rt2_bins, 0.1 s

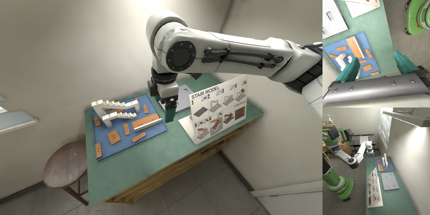R 761 79 329, 0 0 -100, -100 0 0, 94. Base. Head -18 49. Camera 516 170 627, 63 -21 -75, -31 -95 0

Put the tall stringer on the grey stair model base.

0 128 128 128 128 128 128 0 140 126 130 128 128
